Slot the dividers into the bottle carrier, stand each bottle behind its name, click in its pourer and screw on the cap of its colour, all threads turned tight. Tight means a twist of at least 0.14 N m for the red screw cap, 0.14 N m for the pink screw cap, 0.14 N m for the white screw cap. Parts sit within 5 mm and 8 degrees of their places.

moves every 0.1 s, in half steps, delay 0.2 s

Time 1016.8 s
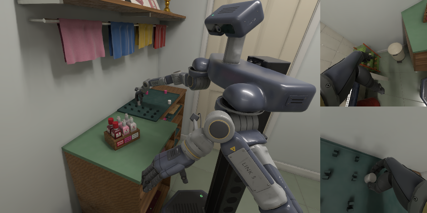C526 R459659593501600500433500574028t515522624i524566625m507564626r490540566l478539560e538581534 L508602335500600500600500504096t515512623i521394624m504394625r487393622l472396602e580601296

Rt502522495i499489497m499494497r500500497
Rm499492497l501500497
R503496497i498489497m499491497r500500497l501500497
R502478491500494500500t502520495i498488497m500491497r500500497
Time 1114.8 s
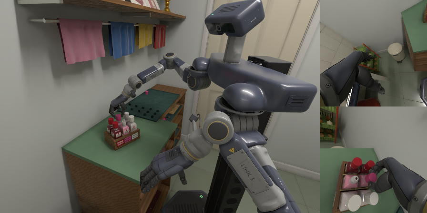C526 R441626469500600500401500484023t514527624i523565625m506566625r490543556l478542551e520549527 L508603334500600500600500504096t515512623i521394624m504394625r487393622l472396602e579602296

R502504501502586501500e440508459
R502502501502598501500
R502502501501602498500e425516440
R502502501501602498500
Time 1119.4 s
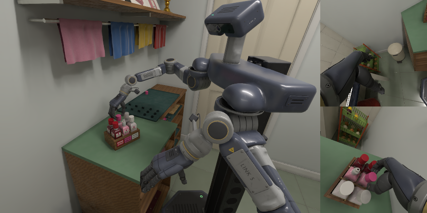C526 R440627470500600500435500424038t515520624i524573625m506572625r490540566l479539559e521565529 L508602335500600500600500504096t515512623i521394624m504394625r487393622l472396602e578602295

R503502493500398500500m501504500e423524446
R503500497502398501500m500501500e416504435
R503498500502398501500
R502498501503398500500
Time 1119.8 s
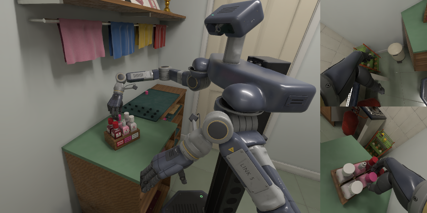C526 R441627469500600499501499400039t515520624i524573625m506574625r490540566l479539559e507571518 L507602334500600500600500504096t515512623i521394624m504394625r487393622l472396602e578602296

R502498501503400500500e423480404
R502496501503404500500
R502496501502436501500
hold
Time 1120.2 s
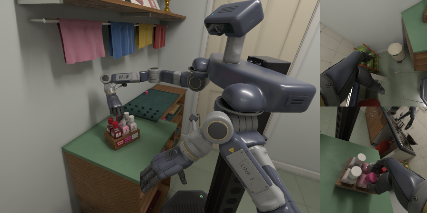C526 R441627470500600499569499428039t515520624i524573625m506574625r490540566l479539559e491568499 L507603334500600500600500504096t515512623i521394624m504394625r487393622l472396602e578602295

R502498504503496500500
R503498503
Rt500503500i500498500m500497500
Rt500504500i500496500m500495500
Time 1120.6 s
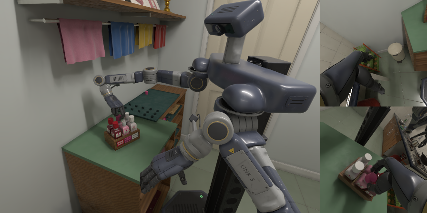C526 R441627469500600499582499443039t515520624i524573625m506574625r490540566l479539559e489568496 L508603334500600500600500504096t515512623i521394624m504394625r487393622l472396602e578602295

Rt500504500i500496500
Rt500504500i500496500m500495500
Ri500496500m500495500
Rt500498500i500496500m500495500
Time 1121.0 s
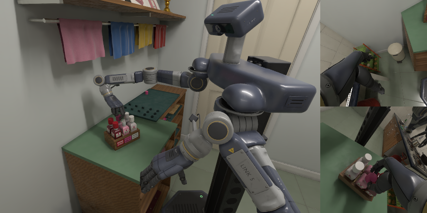C526 R441627469500600500582500443031t515524624i524570625m506569625r490540566l479539559e489568496 L507603334500600500600500504096t515512623i521394624m504394625r487393622l472396602e578602295

Ri500496500m500501500
Rt500504499i500499500m500498499
Rt501515497i499495498m500494497r500500498l500500498
Rt501520496i499493498m500491497r500500497
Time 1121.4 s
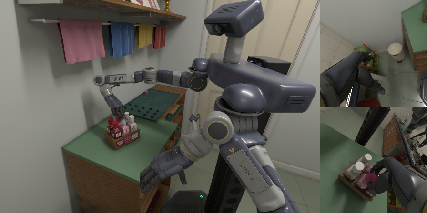C526 R441627469500600500582500442027t515524624i524566625m506567625r490540566l479539559e489568496 L508603334500600500600500504096t515512623i521394624m504394625r487393622l472396602e578602295

R502500501500504500500t501514497i499493498m500493498l501500497
R502500501500538500500t501516496i499492498m500491497r500500497
R503500500500578500500r500500497l501501498e549510573
R503500503499596502500t501518495i499490497m499490496r500500497l500500498
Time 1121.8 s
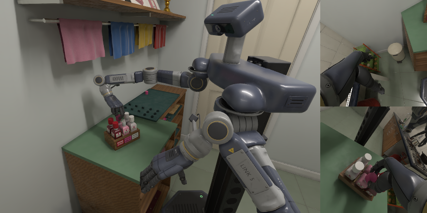C526 R440627469500600500569500427025t515526624i524566625m507566625r490540562l479539556e491569499 L507603334500600500600500504096t515512623i521394624m504394625r487393622l472396602e578602295

R503500503499600502500t502521494i498490497m499489496r500500497l500500498e575512589
R502500501500602500500t503523492i498489496m499488495l500500498
R503500500500602500500t503523493r500501497l500501498e580500570
R502500501500600500500l500501498
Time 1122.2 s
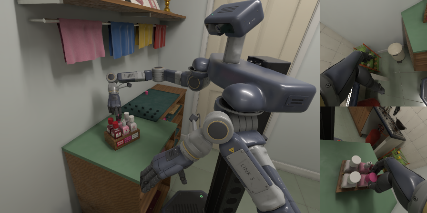C526 R441627470500600500509500400024t514527624i524565625m506566625r490540559l479540554e507571518 L508602335500600500600500504096t515512623i521394624m504394625r487393622l472396602e578602296

R502500501499598502500l500501498e566470546
R502500501499588502500r499501498e546444532
R502500501499576502500
R500500500500568500500e508416499
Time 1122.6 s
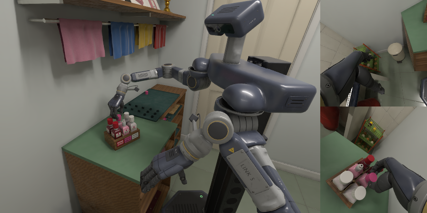C526 R441627470500600500436500423024t514527624i524565624m506566625r490541557l478541551e521564529 L508602334500600500600500504096t515512623i521394624m504394625r487393622l472396602e578602295

R500500500500564500500t504523493r500502499l500501499e493416487
R501500498500560500500e491442485
R504500498498556499500e493480492
R503500500500558500500e490522500
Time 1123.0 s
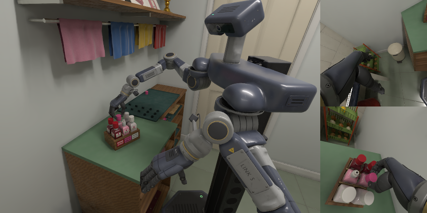C526 R441627470500600501408501460024t515527624i524565624m506566625r490543556l478542550e521548527 L508603334500600500600500504096t515512623i521394624m504394625r487393622l472396602e578602296

R502500501500568500500
R500500503499578502500
R499500502500586500500
R498500499500596500500e431512452
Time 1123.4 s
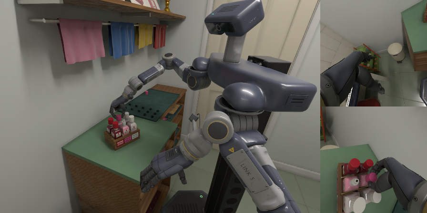C526 R441627470500600500400500504024t515527624i524565624m506565624r490543555l478542550e517552526 L508602335500600500600500504096t515512623i521394624m504394625r487393622l472396602e579602296

R500500500502600501500
R502500501503602500500e426516435
R502500501501602498500
R502500501500602500500e438526430
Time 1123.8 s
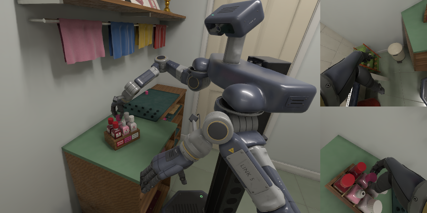C526 R440627470500600500428500570024t515526624i524565624m506565624r490543555l478542550e502555514 L507603334500600500600500504096t515512623i521394624m504394625r487393622l472396602e578602295

R503500503500602500500
R503500503501602498500e456506431
R503502503500602497500e461468425
R502500501500600500500e467466427
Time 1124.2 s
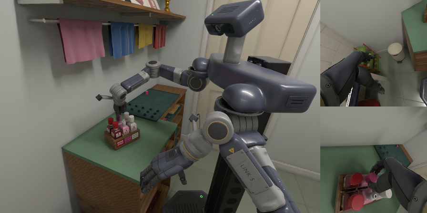C526 R441628470500600500507500600024t515526624i524565624m506565624r490543555l478542550e491559499 L508603334500600500600500504096t515512623i521394624m504394625r487393622l472396602e578602295

R502500501500570500500e479484450
R502500501500530500500
hold
hold
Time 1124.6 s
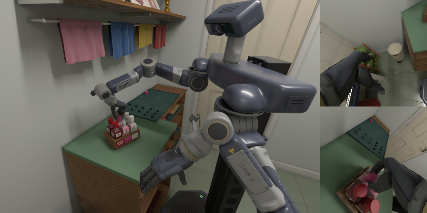C526 R440628470500600500547500588024t515526624i524565624m506565624r490543555l478542550e487554489 L507603334500600500600500504096t515512623i521394624m504394625r487393622l472396602e578602295

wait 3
R503500503
hold
hold
Rt503521493i499491498m500490497
Rt501510498i499496499m500495499
